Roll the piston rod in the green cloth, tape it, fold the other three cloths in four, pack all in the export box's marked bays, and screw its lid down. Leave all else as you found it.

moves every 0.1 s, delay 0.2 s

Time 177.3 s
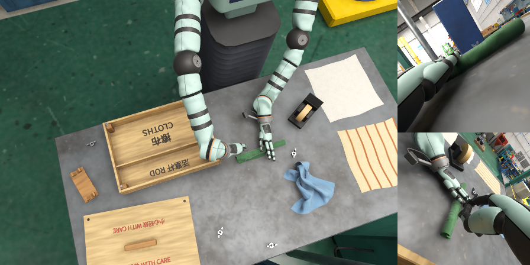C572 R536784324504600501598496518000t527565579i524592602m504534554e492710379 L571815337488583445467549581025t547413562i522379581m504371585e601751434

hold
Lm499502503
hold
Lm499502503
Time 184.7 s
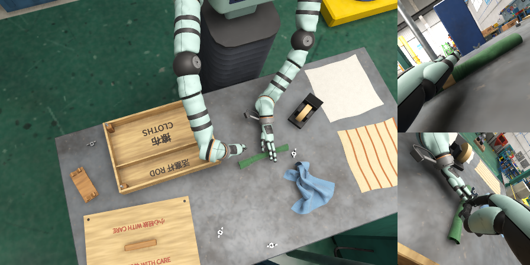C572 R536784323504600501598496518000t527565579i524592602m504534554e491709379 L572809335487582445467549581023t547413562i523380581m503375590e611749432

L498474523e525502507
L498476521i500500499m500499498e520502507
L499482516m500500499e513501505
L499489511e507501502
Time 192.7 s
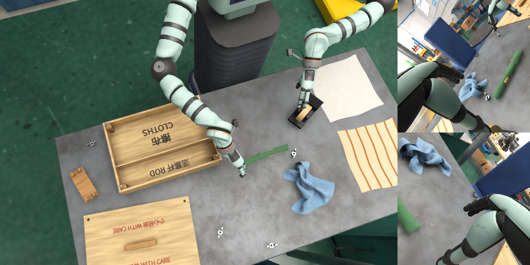C572 R541771309500600500564500423080t513490603i518589604m504589605e476725376 L599753372499596473503527596081t513510603i518412605m504410606e663712451

B510485568
B509485565
B508486559
B507489550
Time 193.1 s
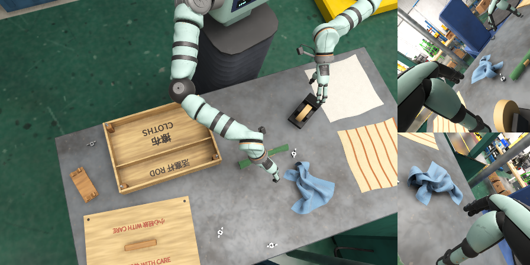C572 R575771305500600500580500440080t513490603i518589604m504589605e494725358 L618754379505596474482526595081t513510603i518412605m504410606e662712468

B505492536
B503495520
hold
hold
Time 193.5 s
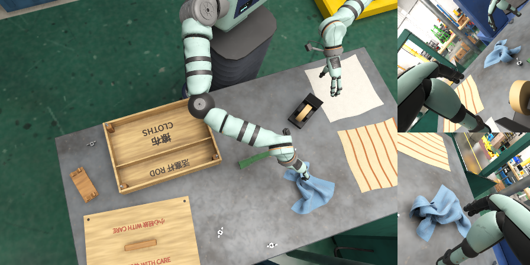C572 R593771306500600500586500449080t513490603i518589604m504589605e506725349 L626754385508596475471526592081t513510603i518412605m504410606e660712479

hold
hold
hold
hold
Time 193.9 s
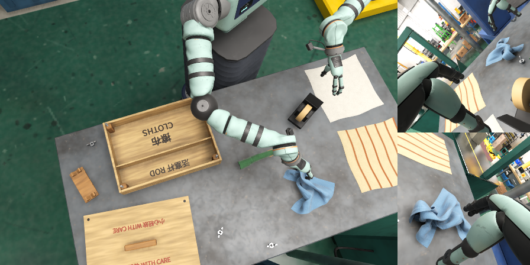C572 R592771306500600500586500449080t513490603i518589604m504589605e506725349 L626753385508596475471527592081t513510603i518412605m504410606e660712478

R500501501t500510501i500495501m500495500
R500504501500499500500t500516501i500490501m500490500
R501507502t500516501i500488501m500488500
R502510502500498500500t500513500i500488500m500488500
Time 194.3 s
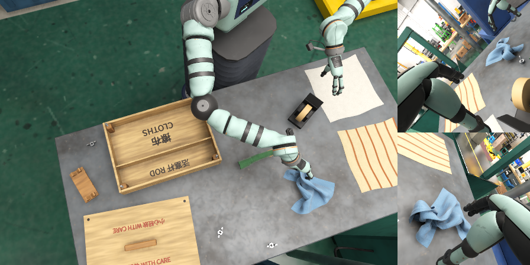C572 R593772306500600500586500449080t513494604i518586605m504587605e506726349 L626754385508596475471526592081t513510603i518412605m504410606e660712478

R502511501t500513500i500489500m500488500
R501511501499499500500t500514500i500490500m500488500
R502511501499498500500t500509500i500489500m500488500
R501511501500498500500i500489500m500488500
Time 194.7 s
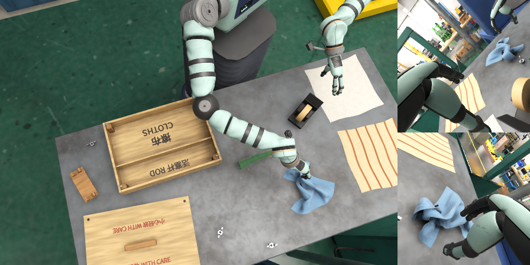C572 R593777306500600500587500451048t513511604i518571606m504572605e508729350 L626753385508596475471527592081t513510603i518412605m504410606e660712478

R501511501500498499500t500503500i500495500m500495500
R502511501i500494500m500495500
R502511501500499500500t500503500m500497500
R501511502500498500500i500496499m500498499
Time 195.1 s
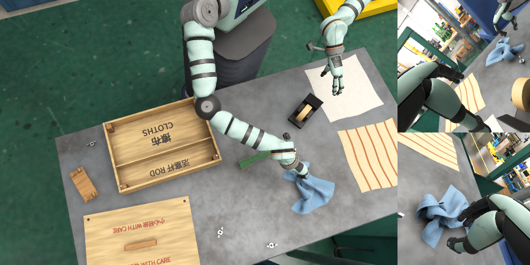C572 R594783306501600500589500454030t513518604i518561606m504561605e510731351 L626753385508596475471527592081t513510603i518412605m504410606e660712478

R501511502499498500500t500501500i500499500m500498500
R502510501499498500500
R502510501
R502511501500498500500
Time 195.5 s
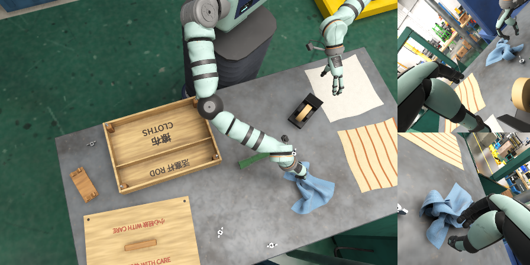C572 R595788306500600500590500456024t513520604i518557605m504558605e512734353 L626753385508596475471527592081t513510603i518412605m504410606e660712478

R501511501
R501510502500499500500
R501507501500499500500
R501504501
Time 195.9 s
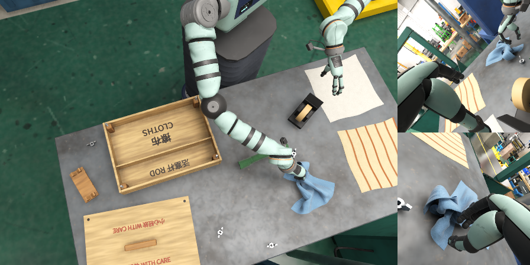C572 R596794306500600500591500459024t513520604i518558606m504557605e515736355 L626753385508596475471527592081t513510603i518412605m504410606e660712478

R500502501
R500503501
R500505501
R501507501
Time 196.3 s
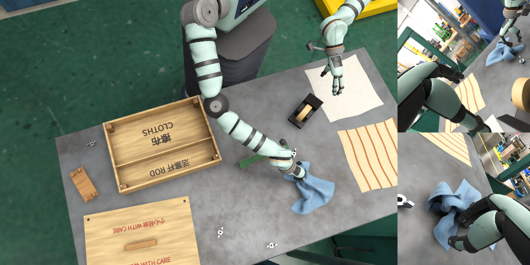C572 R596797305500600500591500459024t513520604i518558606m504557605e517737355 L626753385508596475471527592081t513510603i518412605m504410606e660712478

R501507501
R500507501
R501507502
R500507501
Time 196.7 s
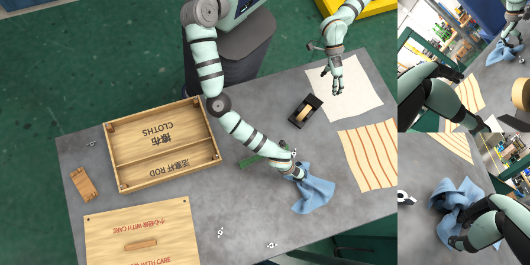C572 R597800305500600500591500459024t513521604i518558606m504557605e519738357 L626753385508596475471527592081t513510603i518412605m504410606e660712478

R500505501
R500503501
Ri500501500
hold
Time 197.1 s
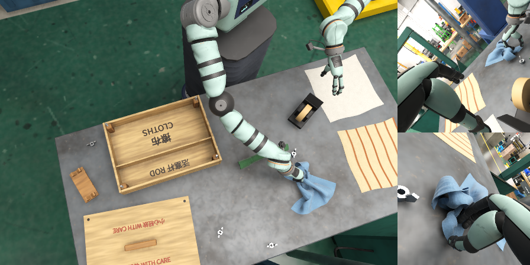C572 R598803305501600500591499459024t513520604i518557605m504557605e522739358 L626753385508596475471527592081t513510603i518412605m504410606e660712478

hold
Rt500505500i500496500m500495500
hold
Rm500495500
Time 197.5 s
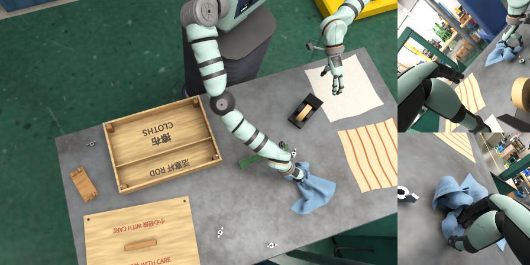C572 R598803305501600500591499459023t513520604i518556605m504557605e522739358 L626753385508596475471527592081t513510603i518412605m504410606e660712478

Rt500505500i500496501m500494500
Rt500505500m500495500
Ri500496500m500494500
Rt500505500i500500499m500494500
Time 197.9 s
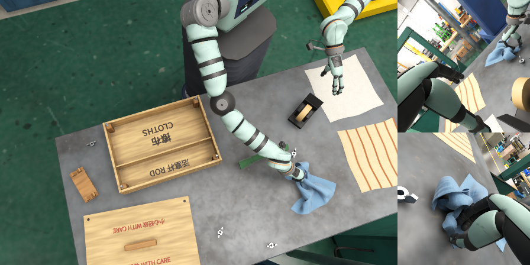C572 R598803305501600500591499459013t513526605i518553606m504551606e522739358 L626753385508596475471527592081t513510603i518412605m504410606e660712478

Rt500505500m500494500
Rt500506500i500501500m500494500
Rt500507499m500494499
Rt500507499i500501500
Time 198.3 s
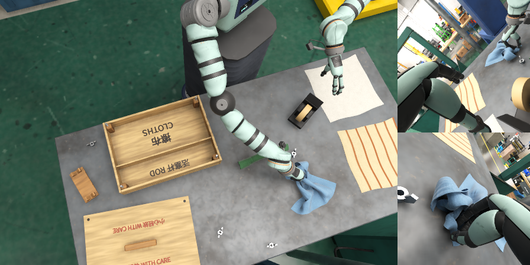C572 R598803305501600500591499459005t513530605i518552605m504544606e522739358 L626753385508596475471527592081t513510603i518412605m504410606e660712478

Rt500508499m500500499
Rt501504499i500499500m500499499
Rt501508497i500495499m500497498
Rt502512495i500493498m500494498
Ri500493498m500495498
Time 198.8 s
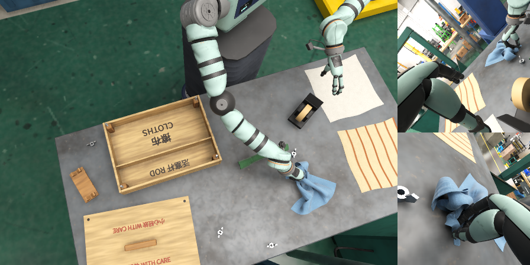C572 R598803305501600500591499459001t512533605i518552605m503541605e522739358 L626753385508596475471527592081t513510603i518412605m504410606e660712478

Rt501511496
hold
hold
R499502501
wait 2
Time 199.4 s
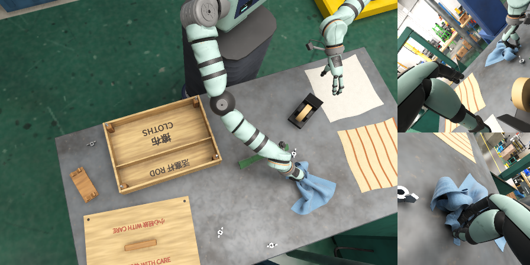C572 R598803305501600500591499459000t512534605i518551604m503541605e523739358 L626753385508596475471527592081t513510603i518412605m504410606e660712478

hold
hold
R499501501
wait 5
R500501501
hold
R499501502
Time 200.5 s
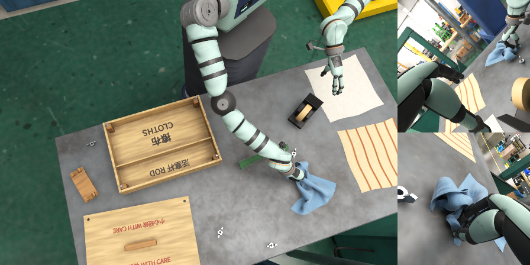C572 R598803305500600500591500459000t512534605i518550604m503541605e523738358 L626753385508596475471527592081t513510603i518412605m504410606e660712478

hold
hold
hold
R499499502
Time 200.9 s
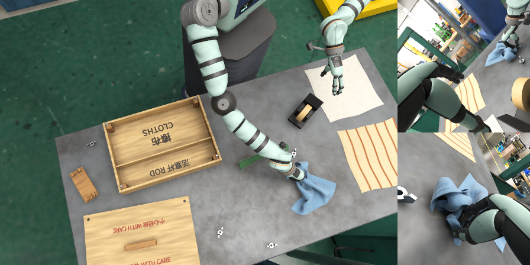C572 R598803305500600500591500459000t512534605i518549604m503541605e523738358 L626753385508596475471527592081t513510603i518412605m504410606e660712478

R498496502
R498492502
R498488502
R498486502
R498486502
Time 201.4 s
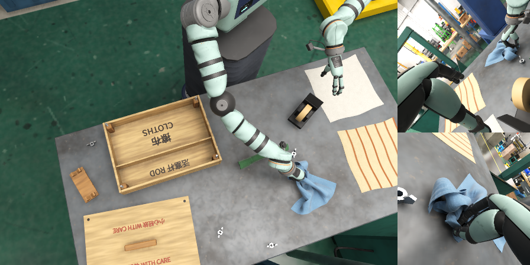C572 R598801305500600500591500459000t513537604i518549604m503539604e521738357 L626754385508596475471526592081t513510603i518412605m504410606e660712478

R499486502
R499486502
R499487501
R499488501
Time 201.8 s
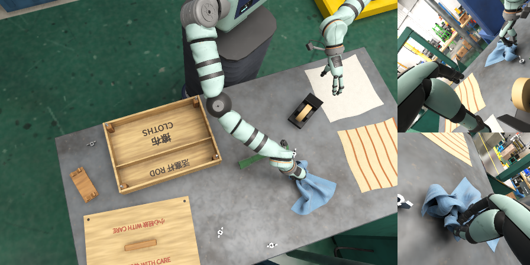C572 R598796305500600500591500459000t513537604i518549604m503539604e518736355 L626753385508596475471527592081t513510603i518412605m504410606e660712478

R499490502
R499492502
hold
hold
